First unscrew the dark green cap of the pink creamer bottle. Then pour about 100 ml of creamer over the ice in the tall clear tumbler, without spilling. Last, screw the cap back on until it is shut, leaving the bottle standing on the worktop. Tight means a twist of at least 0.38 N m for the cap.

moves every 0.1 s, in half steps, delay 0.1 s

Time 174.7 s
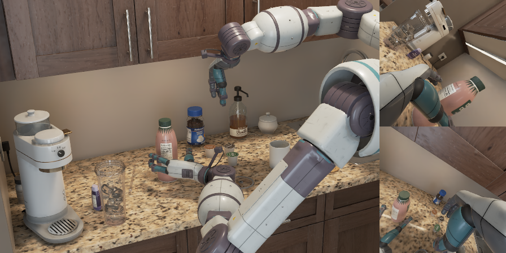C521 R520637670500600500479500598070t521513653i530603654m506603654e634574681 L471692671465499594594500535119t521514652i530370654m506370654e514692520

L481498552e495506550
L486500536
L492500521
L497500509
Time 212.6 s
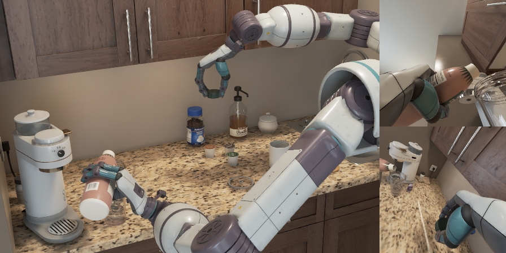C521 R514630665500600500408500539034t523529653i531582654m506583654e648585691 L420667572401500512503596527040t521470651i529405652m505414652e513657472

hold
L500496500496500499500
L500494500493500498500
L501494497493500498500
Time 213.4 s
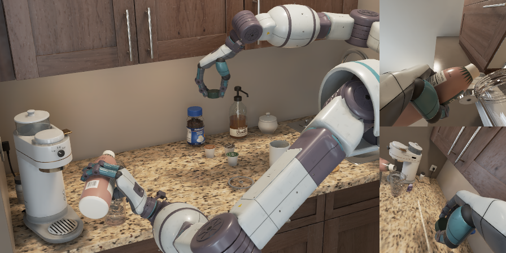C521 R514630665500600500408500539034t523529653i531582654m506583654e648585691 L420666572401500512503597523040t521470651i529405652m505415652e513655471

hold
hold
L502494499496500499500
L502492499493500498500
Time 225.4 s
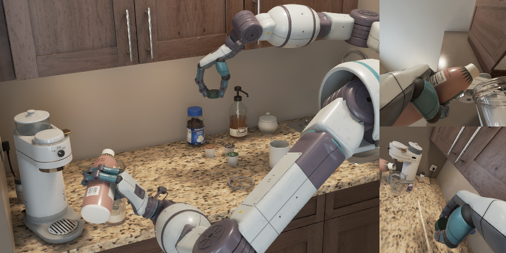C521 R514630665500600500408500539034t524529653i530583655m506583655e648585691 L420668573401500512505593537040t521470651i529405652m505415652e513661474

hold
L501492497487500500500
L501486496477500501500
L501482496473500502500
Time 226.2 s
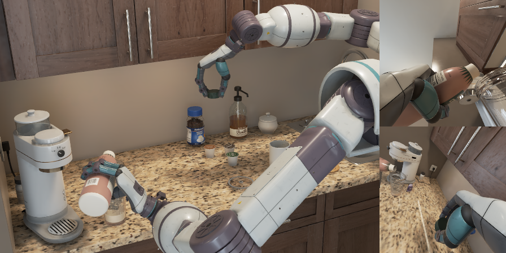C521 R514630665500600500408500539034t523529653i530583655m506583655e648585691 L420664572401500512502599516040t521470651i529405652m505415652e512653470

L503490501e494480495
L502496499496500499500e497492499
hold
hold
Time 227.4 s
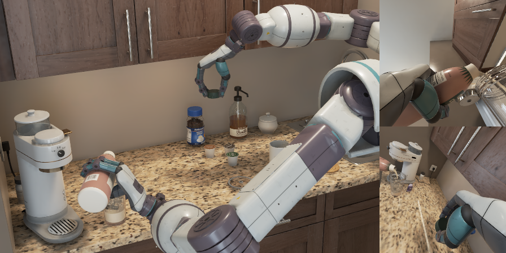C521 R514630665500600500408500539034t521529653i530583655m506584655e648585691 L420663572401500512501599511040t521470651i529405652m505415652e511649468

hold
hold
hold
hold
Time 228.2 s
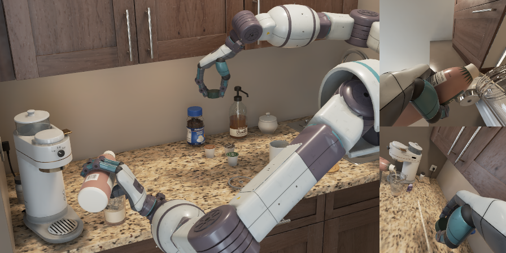C521 R514630665500600500408500539034t521529653i530583655m506584655e648585691 L420663572401500512501599511040t521470651i529405652m505415652e511649468

hold
hold
hold
hold
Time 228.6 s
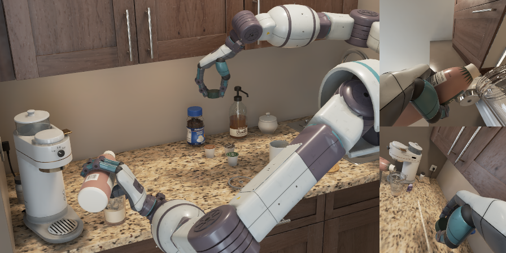C521 R514630665500600500408500539034t521529653i530583655m506584655e648585691 L420663572401500512501599511040t521470651i529405652m505415652e511649468

hold
hold
hold
hold
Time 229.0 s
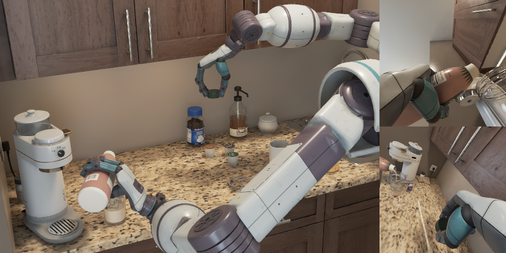C521 R514630665500600500408500539034t521529653i530583655m506584655e648585691 L420663572401500512501599511040t521470651i529405652m505415652e511649468

hold
hold
L500500500
L500504500508500498500
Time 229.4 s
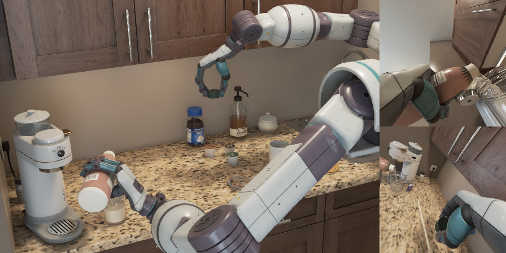C521 R514630665500600500408500539034t521529653i530583655m506584655e648585691 L420663572401500512501599511040t521470651i529405652m505415652e511649468

Rt505543484m501484494 L501510502516500497500
L501514504522500495500
L501516504526500496500e503538522
L501514504526500496500e505538522
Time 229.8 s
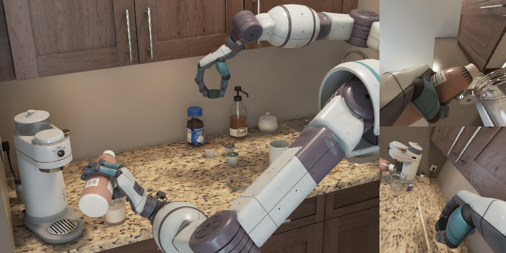C521 R514630665500600500408500539034t521529653i530583655m506584655e648585691 L420666572401500512503597522040t521470651i529405652m505415652e512653470

L501512504522500495500e505536522
L503506503513500496500e504524513
hold
L503496501
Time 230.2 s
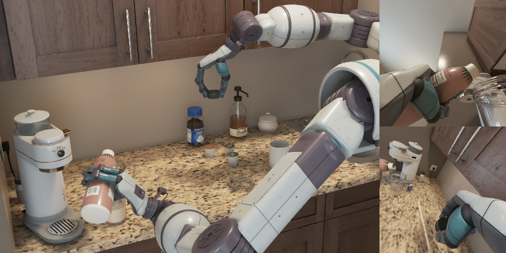C521 R514631665500600500408500539034t521529653i530583655m507584655e648585691 L420668572401500512504593536040t521470651i529405652m505415652e513660474

R502498499
hold
L500498500
hold
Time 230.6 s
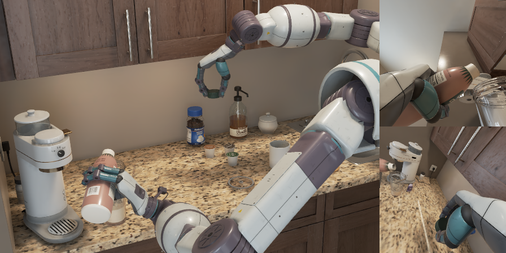C521 R514630665500600500408500539034t521529653i530583655m507584655e648585691 L420668572401500512504593536040t521470651i529405652m505415652e513661474

hold
hold
hold
hold
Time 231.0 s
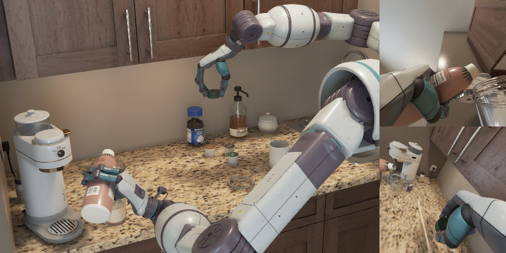C521 R514630665500600500408500539034t521529653i530583655m507584655e648585691 L420668572401500512504593536040t521470651i529405652m505415652e513661474

hold
hold
hold
hold
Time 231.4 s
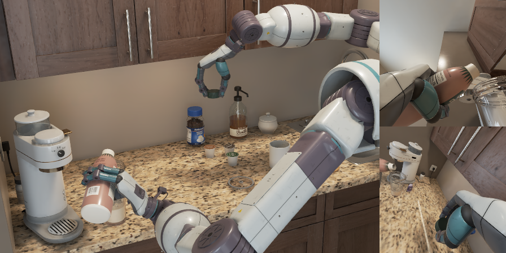C521 R514630665500600500408500539034t521529653i530583655m507584655e648585691 L420668572401500512504593536040t521470651i529405652m505415652e513661474

hold
hold
hold
hold
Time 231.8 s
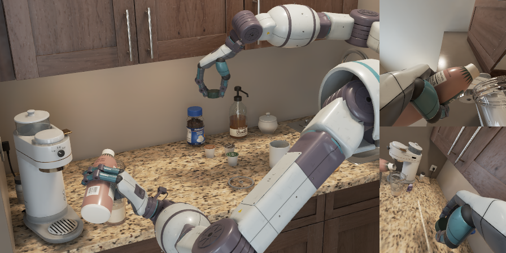C521 R514630665500600500408500539034t521529653i530583655m507584655e648585691 L420668572401500512504593536040t521470651i529405652m505415652e513661474

hold
hold
hold
hold
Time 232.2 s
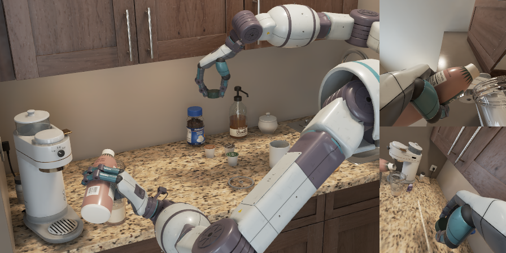C521 R514630665500600500408500539034t521529653i530583655m507584655e648585691 L420668572401500512504593536040t521470651i529405652m505415652e513661474

hold
hold
hold
hold
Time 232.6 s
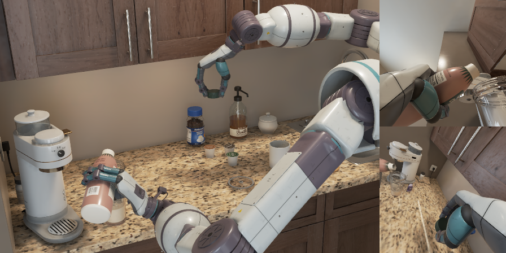C521 R514630665500600500408500539034t521529653i530583655m507584655e648585691 L420668572401500512504593536040t521470651i529405652m505415652e513661474

Rt506543484
hold
hold
hold
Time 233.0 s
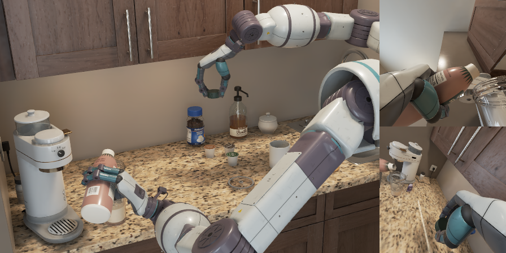C521 R514630665500600500408500539034t523529653i530583655m507583655e648585691 L420668572401500512504593536040t521470651i529405652m505415652e513661474

hold
hold
hold
hold
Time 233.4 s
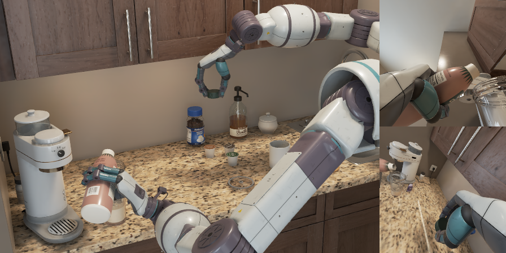C521 R514630665500600500408500539034t523529653i530583655m507583655e648585691 L420668572401500512504593536040t521470651i529405652m505415652e513661474

hold
hold
hold
hold
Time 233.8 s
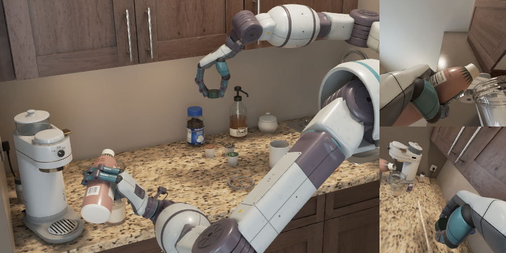C521 R514630665500600500408500539034t523529653i530583655m507583655e648585691 L420668572401500512504593536040t521470651i529405652m505415652e513661474

hold
hold
hold
hold
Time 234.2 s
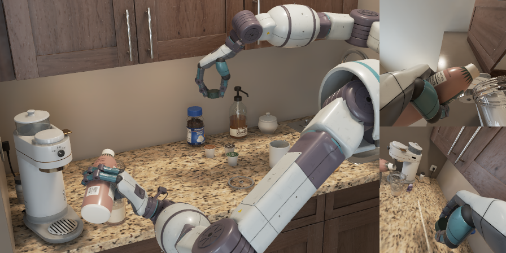C521 R514630665500600500408500539034t523529653i530583655m507583655e648585691 L420668572401500512504593536040t521470651i529405652m505415652e513661474

hold
L501494497491500499500
L501490496484500501500
L501486496478500503500
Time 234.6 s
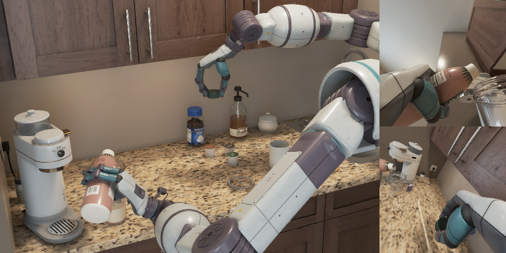C521 R514630665500600500408500539034t523529653i530583655m507583655e648585691 L420668572401500512504594533040t521470651i529405652m505415652e513660474

L501484497477500501500e491460484
L501484497479500500500e491462486
L499484498482500502500e494468487
L499488498484500501500e496474489
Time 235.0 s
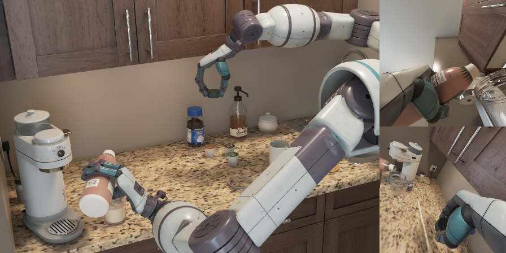C521 R514630665500600500408500539034t523529653i530583655m507583655e648585691 L420665572401500512502598520040t521470651i529405652m505415652e512653471

L500488500485500500500e497478490
L502490499489500499500e500484492
L502494499491500499500e500488494
L502492499
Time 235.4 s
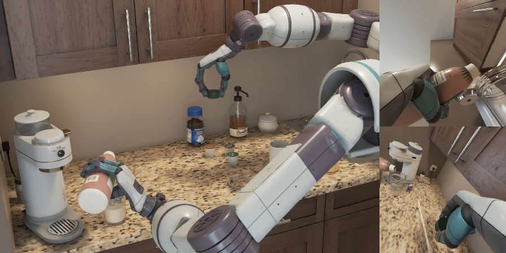C521 R514631665500600500408500539034t523529653i530583655m507583655e648585691 L420664572401500512502599511040t521470651i529405652m505415652e511649469

hold
L502498499497502499500
hold
hold
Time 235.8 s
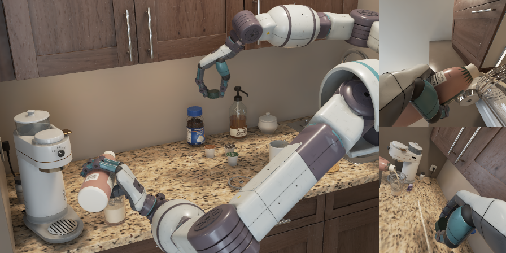C521 R514630665500600500408500539034t523529653i530583655m507583655e648585691 L420663572401500512502600510040t521470651i529405652m505415652e511648468

hold
Rt504543484
hold
hold
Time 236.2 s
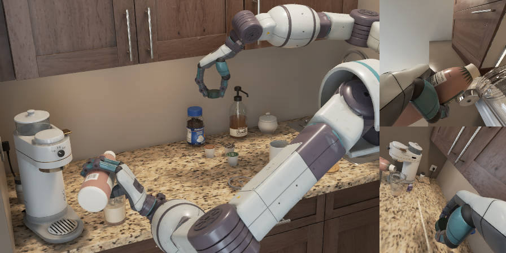C521 R514630665500600500408500539034t522529653i530583655m507584655e648585691 L420663572401500513502600510040t521470651i529405652m505415652e511648468

hold
hold
hold
L500502500506500498500
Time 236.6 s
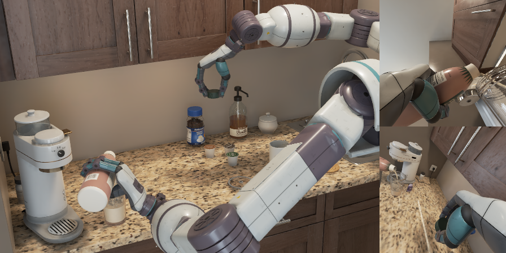C521 R514630665500600500408500539034t522529653i530583655m507584655e648585691 L420663572401500512502600510040t521470651i529405652m505415652e511648468

L500508500512500498500
L501514502518498497500e500530519
L501516504524500497500e500534521
L502516506528500495500e503542524
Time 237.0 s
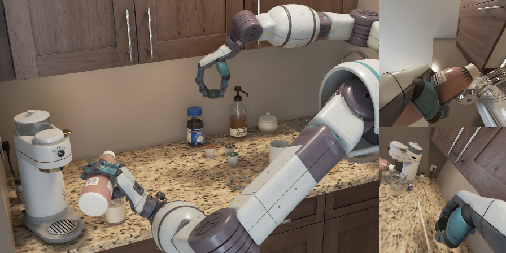C521 R514630665500600500408500539034t522529653i530583655m507584655e648585691 L420665572401500512502598520040t521470651i529405652m505415652e512651470

L502516506526500496500e505542523
L501506504518500497500e505528515
hold
hold
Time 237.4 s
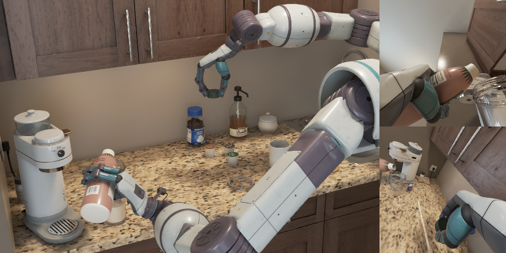C521 R514630665500600500408500539034t522529653i530583655m507584655e648585691 L420668572401499512504593536040t521470651i529405652m505415652e512659474

L502498499
hold
hold
hold
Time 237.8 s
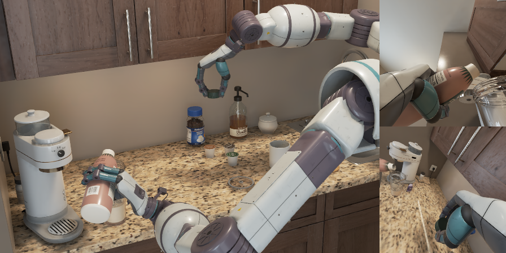C521 R514630665500600500408500539034t522529653i530583655m507584655e648585691 L420668572401500512504593536040t521470651i529405652m505415652e513659474

hold
hold
hold
hold
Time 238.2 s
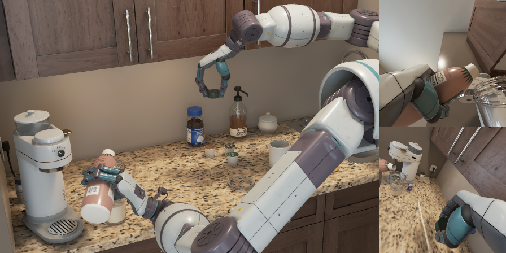C521 R514630665500600500408500539034t522529653i530583655m507584655e648585691 L420668572401500512504593535040t521470651i529405652m505415652e513659474

hold
hold
hold
Rt503543484
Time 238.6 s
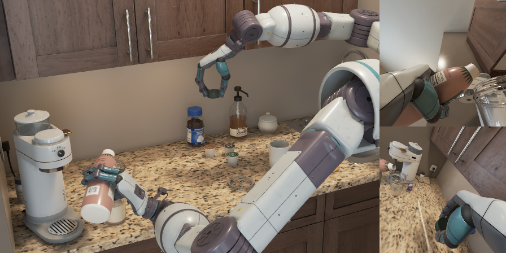C521 R514630665500600500408500539034t522529653i530583655m507584655e648585691 L420668572401500512504593535040t521470651i529405652m505415652e513659474

hold
hold
hold
hold
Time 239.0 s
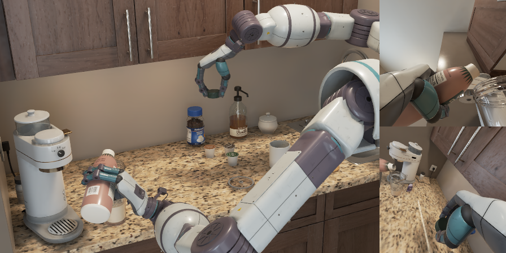C521 R514630665500600500408500539034t521529653i530583655m507584655e648585691 L420668572401500512504593535040t521470651i529405652m505415652e513659474

hold
hold
hold
hold
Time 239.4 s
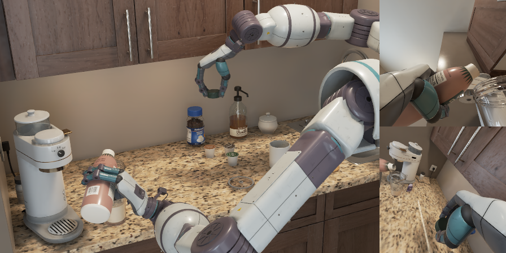C521 R514630665500600500408500539034t521529653i530583655m507584655e648585691 L420668572401500512504593535040t521470651i529405652m505415652e513659474

hold
hold
hold
hold
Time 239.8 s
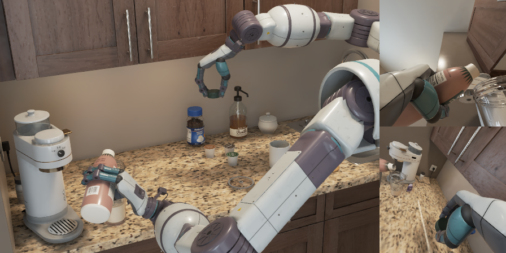C521 R514630665500600500408500539034t521529653i530583655m507584655e648585691 L420668572401500512504593535040t521470651i529405652m505415652e513659474

hold
hold
hold
hold
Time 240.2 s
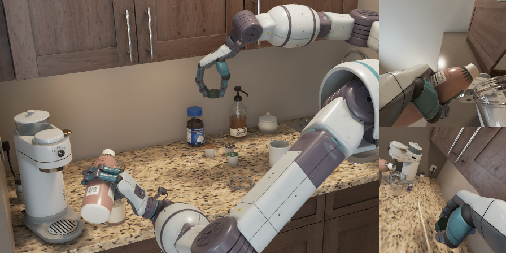C521 R514630665500600500408500539034t521529653i530583655m507584655e648585691 L420668572401500512504593535040t521470651i529405652m505415652e513659474

hold
hold
hold
hold
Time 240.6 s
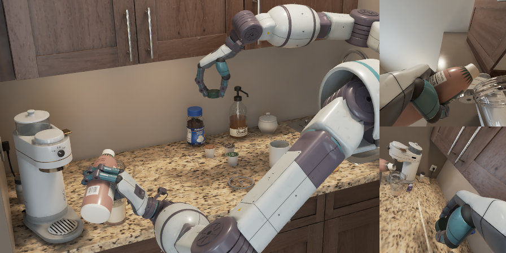C521 R514630665500600500408500539034t521529653i530583655m507584655e648585691 L420668572401500512504593535040t521470651i529405652m505415652e513659474

hold
hold
hold
hold
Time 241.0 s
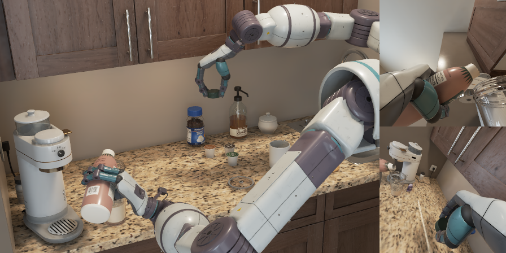C521 R514630665500600500408500539034t521529653i530583655m507584655e648585691 L420668572401500512504593535040t521470651i529405652m505415652e513659474

hold
hold
hold
hold
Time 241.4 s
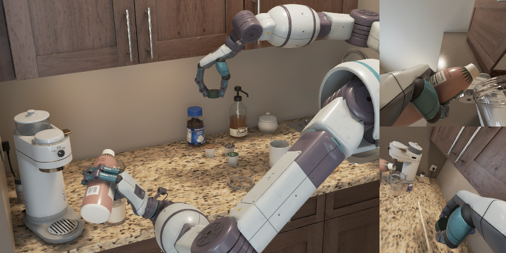C521 R514630665500600500408500539034t521529653i530583655m507584655e648585691 L420668572401500512504593535040t521470651i529405652m505415652e513659474

hold
hold
hold
hold
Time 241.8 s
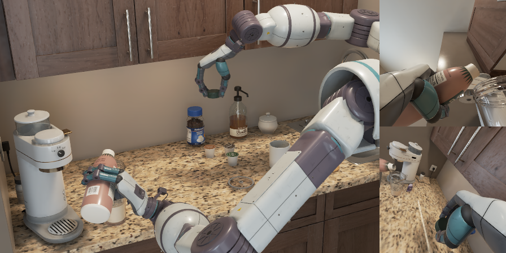C521 R514630665500600500408500539034t521529653i530583655m507584655e648585691 L420668572401500512504593535040t521470651i529405652m505415652e513659474

hold
hold
hold
hold
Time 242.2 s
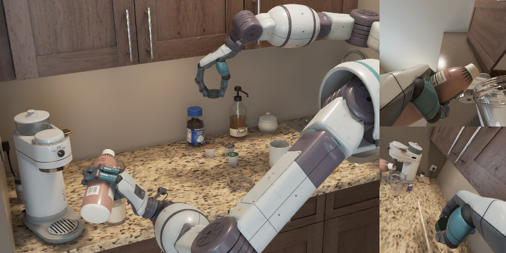C521 R514630665500600500408500539034t521529653i530583655m507584655e648585691 L420668572401500512504593535040t521470651i529405652m505415652e513659474

hold
Rt505543484m500484494
hold
hold
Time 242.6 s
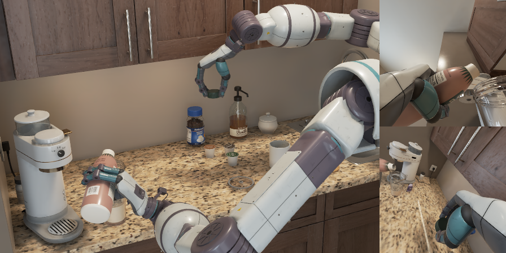C521 R514630665500600500408500539034t522529653i529583655m506584655e648585691 L420668572401500512504593535040t521470651i529405652m505415652e513659474

hold
hold
hold
hold
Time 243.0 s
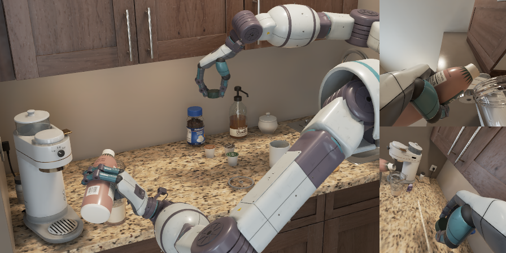C521 R514630665500600500408500539034t522529653i529583655m505583655e648585691 L420668572401500512504593535040t521470651i529405652m505415652e513659474

hold
hold
hold
hold
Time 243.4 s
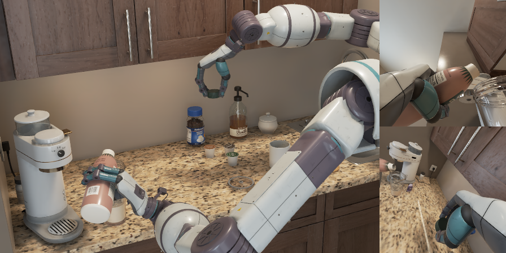C521 R514630665500600500408500539034t522529653i529583655m505583655e648585691 L420668572401500512504593535040t521470651i529405652m505415652e513659474

hold
hold
hold
hold
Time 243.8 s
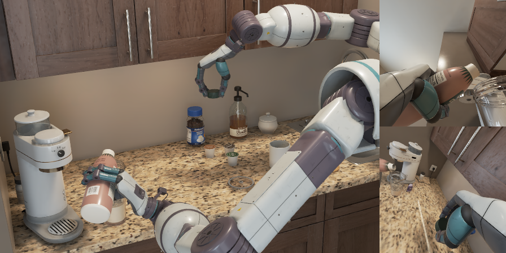C521 R514630665500600500408500539034t522529653i529583655m505583655e648585691 L420668572401500512504593535040t521470651i529405652m505415652e513659474

hold
hold
hold
hold
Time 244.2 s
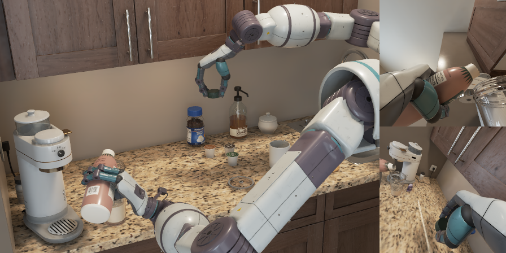C521 R514630665500600500408500539034t522529653i529583655m505583655e648585691 L420668572401500512504593535040t521470651i529405652m505415652e513659474

hold
L502498499499500498500
L502496499503500497500
L500496500511500496500
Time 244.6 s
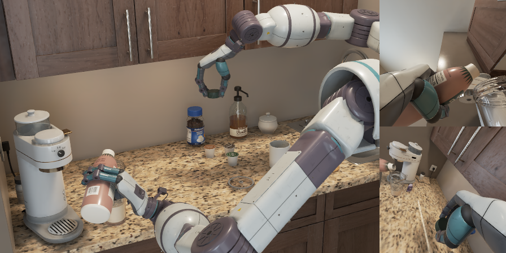C521 R514630665500600500408500539034t522529653i529583655m505583655e648585691 L420668572401500512504593536040t521470651i529405652m505415652e513660474

L499496498518500497500
L501494496526500496500e509528514
L503488495530500495500
L511482496536502495500
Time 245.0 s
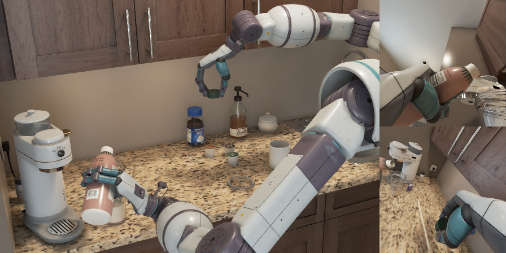C521 R514630665500600500408500539034t522529653i529583655m505583655e648585691 L420667572401500512506586550040t521470651i529405652m505415652e515664475

L526482496536504493500
L563488499528514495500e535520478
L596496505518524497500e540498454
L614506515511534496500e545486442
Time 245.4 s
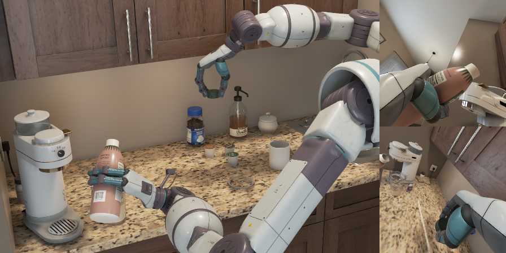C521 R514631665500600500408500539034t522529653i529583655m505583655e648585691 L428665572402500519513572568040t521470651i529405652m505414652e520671475

L613504525511540496500e540480446
L607506540513546494500e532474450
L598512551512552492500e521468460
L584510562514554491500e506464471
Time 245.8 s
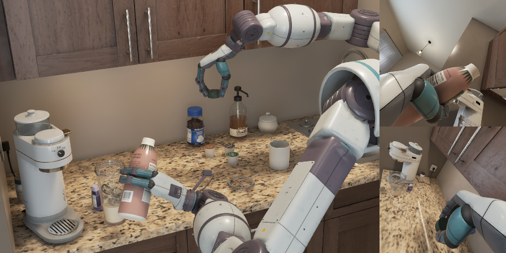C521 R514631665500600500408500539034t522529653i529583655m505583655e648585691 L451667579411501546536565567040t521470651i529405652m505414652e528668465

L575512566513554489500e490460482
L567510573511554488500e481462493
L561510579510554486500e473464502
L554510586510552486500e461464510
